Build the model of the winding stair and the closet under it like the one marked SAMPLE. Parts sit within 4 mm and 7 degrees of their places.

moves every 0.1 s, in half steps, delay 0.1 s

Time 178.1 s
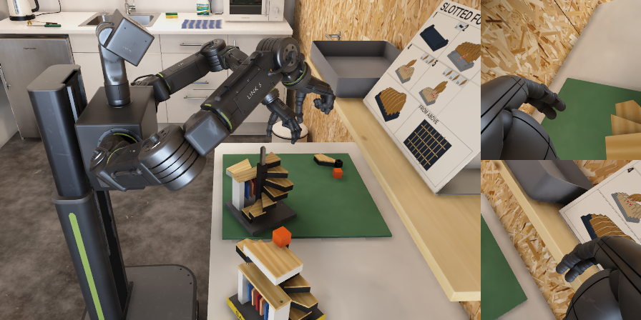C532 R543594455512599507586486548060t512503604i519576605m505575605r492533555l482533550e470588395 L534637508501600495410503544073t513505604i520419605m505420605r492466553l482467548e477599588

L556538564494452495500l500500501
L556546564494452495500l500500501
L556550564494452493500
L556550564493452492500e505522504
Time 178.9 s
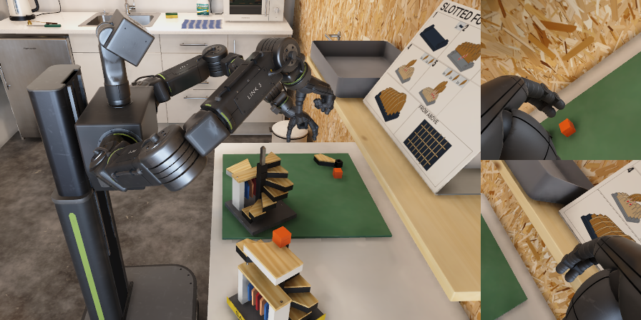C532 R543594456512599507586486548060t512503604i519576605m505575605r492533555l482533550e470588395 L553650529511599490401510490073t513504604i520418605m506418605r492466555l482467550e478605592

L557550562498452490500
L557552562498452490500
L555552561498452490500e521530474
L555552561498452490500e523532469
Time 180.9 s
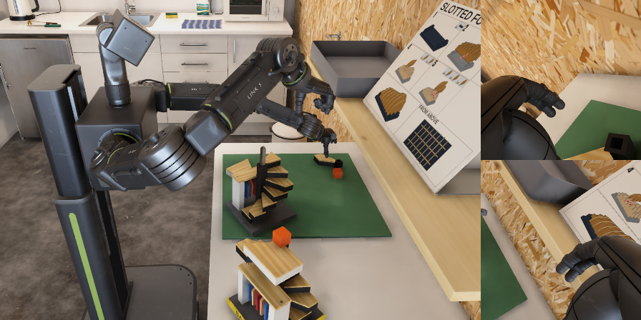C532 R543594455512599507586486548060t512503604i519576605m505575605r492533555l482533550e469588395 L587681566532594510456524413073t513504604i520418605m506418605r492466555l482467550e491630565

hold
L496498500
hold
hold
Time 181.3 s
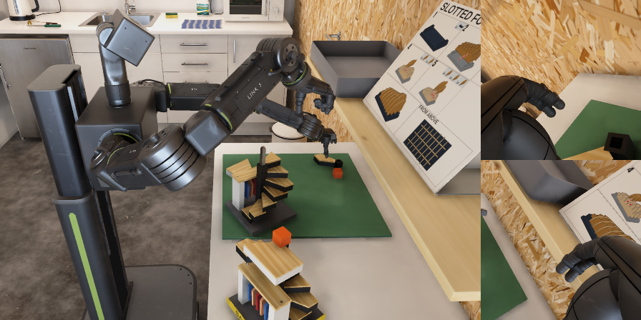C532 R543594455512599507586486548060t512503604i519576605m505575605r492533555l482533550e469588395 L587681566532594510456524413073t513504604i520418605m506418605r492466555l482467550e491630565

hold
hold
hold
hold
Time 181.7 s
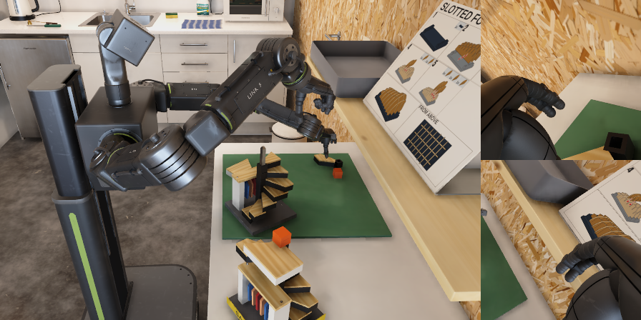C532 R543594455512599507586486548060t512503604i519576605m505575605r492533555l482533550e469588395 L587681566532594510456524413073t513504604i520418605m506418605r492466555l482467550e491630565

L496516500t500495500i500506500m500505500
L496536500
L496556500t500495500i500506500m500505500
L495562502t500495500i500506500m500505500
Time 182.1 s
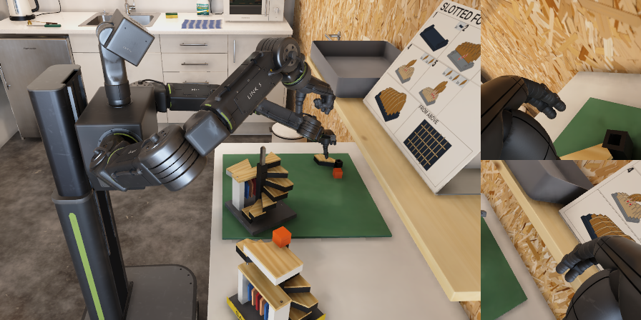C532 R543594455512599507586486548060t512503604i519576605m505575605r492533555l482533550e469588395 L587683566532594510456524413065t513500605i520423605m506422605r492466555l482467550e491631565

L495558502t499495500i500506500m500505500
L495548502t499495500i500506500m500505500
L496530500t500495500i500506500m500505500
Lt500496500i500506500m500505500
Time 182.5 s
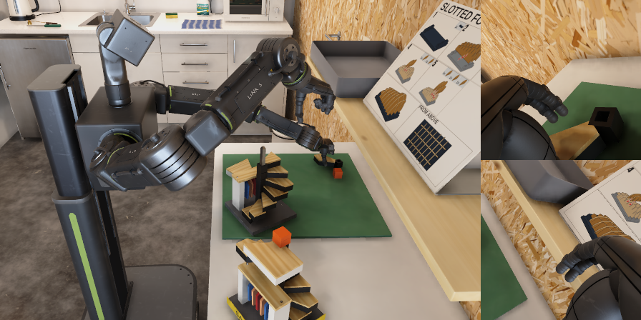C532 R543594455512599507586486548060t512503604i519576605m505575605r492533555l482533550e469588395 L587693566532594510456524413054t512495605i520429605m506427605r492466555l482467550e491637562

Lt500496500i500505500m500505500
Lt500495500i500505500m500505500
Li500505500m500505500
Lt500495500i500505500m500505500
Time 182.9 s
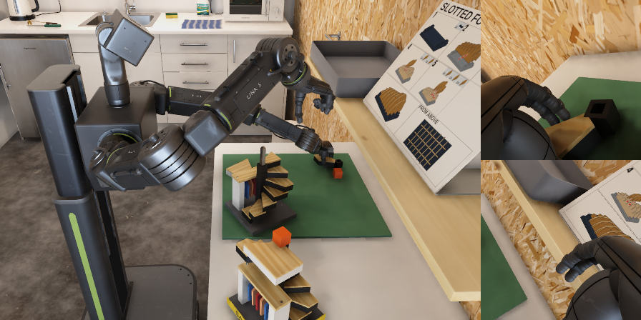C532 R543594455512599507586486548060t512503604i519576605m505575605r492533555l482533550e469588395 L587694565532594510456524413044t513491604i520436605m506433605r492466555l482467550e491638561

Lt500495500i500505500m500505500
Lt500495500i500504500m500505500
Lt500495500i500505500m500505500
Lt500495500i500505500m500505500
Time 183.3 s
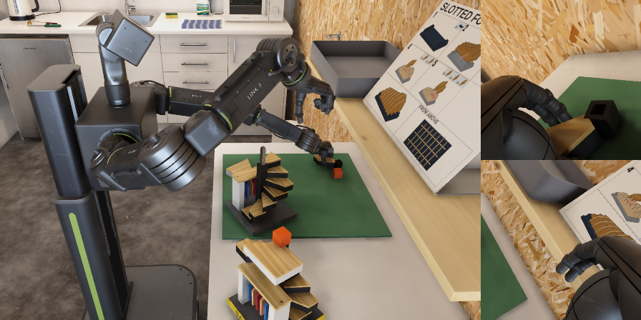C532 R543594455512599507586486548060t512503604i519576605m505575605r492533555l482533550e470588395 L587695565532594510456524413033t513486604i520442605m505439605r492466555l482467550e491638561

Lt499500500i500505500m499500500
Lt500492499i499502499m500503499
Lt500484497i498505498m500507498r500500498l501500498
Lt501477494i498508497m500510496
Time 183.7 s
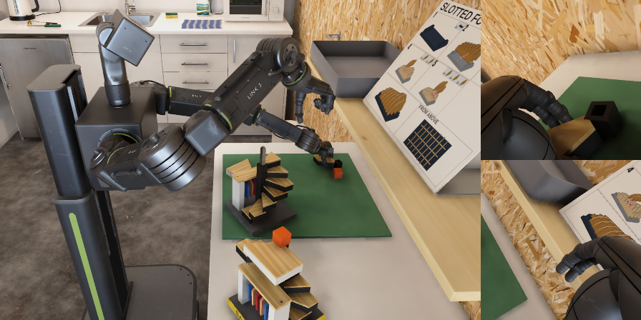C532 R543594455512599507586486548060t512503604i519576605m505575605r492533555l482533550e470588395 L587695566532594510456524413030t513485605i521445606m505441605r492466555l482467550e491638561

Li499509497r500500497
Lt501479494i499511497m499511496l501500498
Lr500500498
Lr500500498l500500498
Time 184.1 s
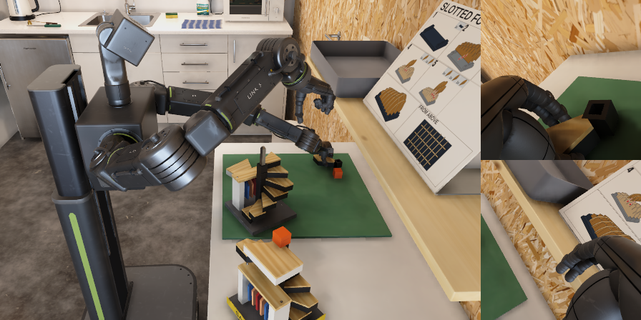C532 R543594455512599507586486548060t512503604i519576605m505575605r492533555l482533550e469588395 L587695566532594510456524413027t513482604i520445605m505442605r492466553l483467547e491638561

Lr500500498l500500498
hold
Lr500500498l500499498
hold
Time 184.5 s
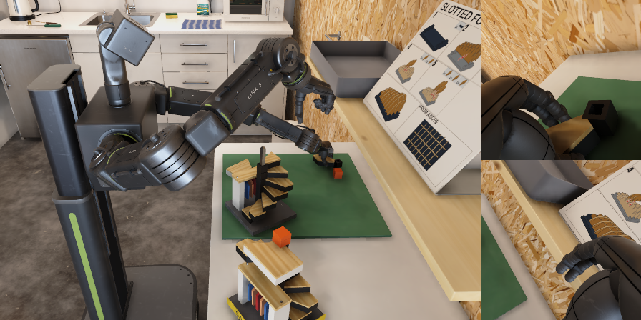C532 R543594455512599507586486548060t512503604i519576605m505575605r492533555l482533550e469588395 L587695566532594510456524413027t513482604i520445605m505442605r492466550l482467545e491638561

hold
Lr500499498l500499499
hold
L497494501
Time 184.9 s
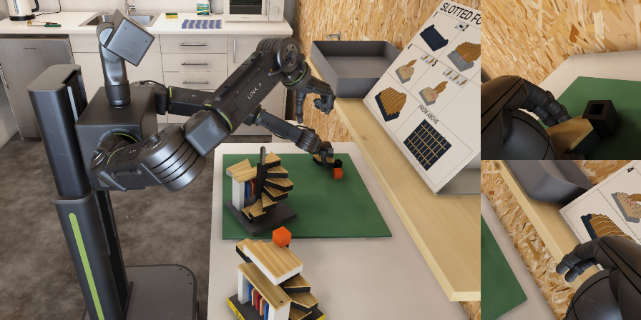C532 R543594455512599507586486548060t512503604i519576605m505575605r492533555l482533550e469588395 L587695566532594510456524413027t513483604i520445605m505442605r492466549l482466544e491638561

L497476501
L496454500500502500500
L492422498499512502500r500499499e500444548
L484402492497524501500e491422577
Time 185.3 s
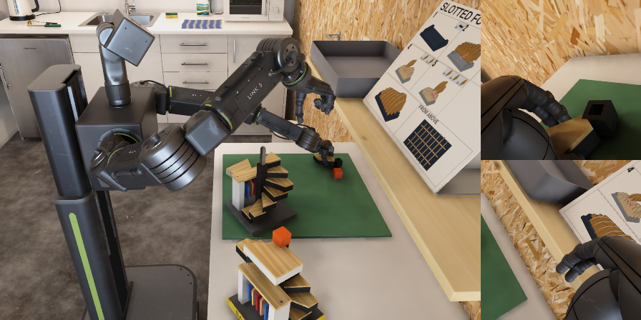C532 R543594455512599507586486548060t512503604i519576605m505575605r492533555l482533550e469588395 L587692565532594510456524413027t513483604i520445605m505442605r492465548l482465543e491637562

L462400473496536503500
L434410452496542503500
L417420433496546505500
L407424424496548505500
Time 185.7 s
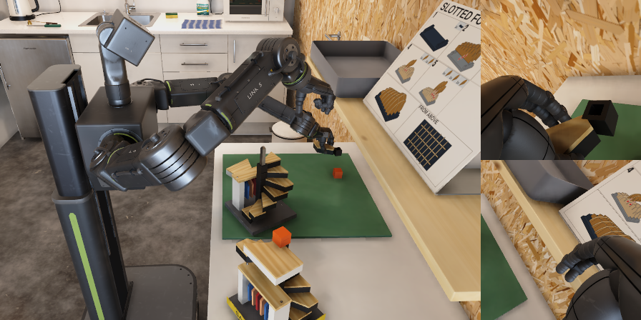C532 R543594456512599507586486548060t512503604i519576605m505575605r492533555l482533550e469588395 L583677562532595504443523421027t513483604i520445605m505442605r492465547l482465543e488624576

L405426420495550506500e462446568
L405426420495550506500e462450557
L405428420495552506500e465452548
L406428419497552505500e466456539
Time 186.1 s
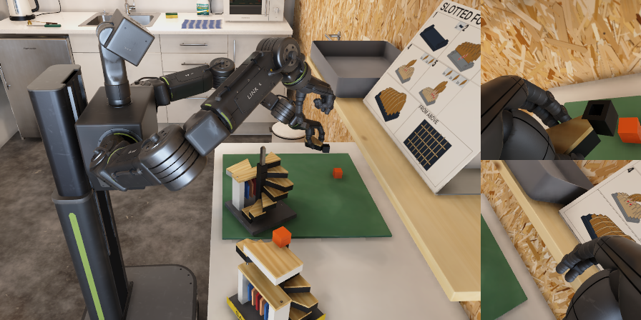C532 R543594456512599507586486548060t512503604i519576605m505575605r492533555l482533550e469588395 L568665549530595494423520439026t513483604i520445605m505442605r492465547l482465543e482615588

L406428419497550505500e470460532
L406426419497550505500e473464525
L406426419497550507500e475464519
L406428419497550507500e479464512
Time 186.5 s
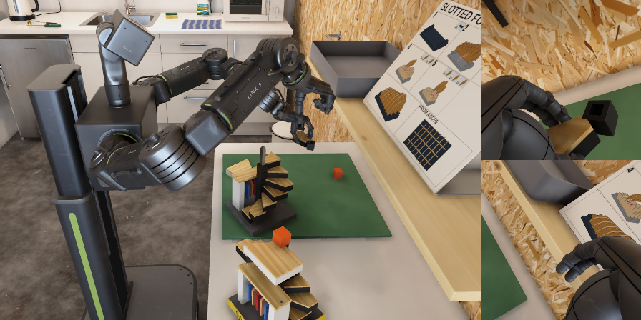C532 R543594456512599507586486548060t512503604i519576605m505575605r492533555l482533550e470588395 L554654535525596485409517462026t513483604i520445605m505442605r492465547l482465543e476608594

L406428419499550506500e481464507
L406428417499552506500e485462500
L406426417499552506500
L408426418499552506500
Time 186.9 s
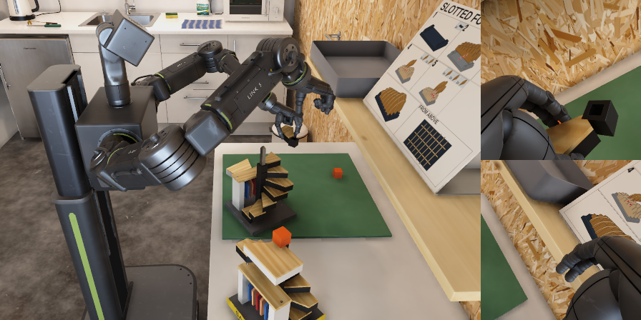C532 R543594456512599507586486548060t512503604i519576605m505575605r492533555l482533550e470588395 L539643522516596479402514488026t513483604i520445605m505442605r492465547l482465543e473602596

L408428418499550506500
L415436423499546506500
L431460439500536504500
L452484460500526504500
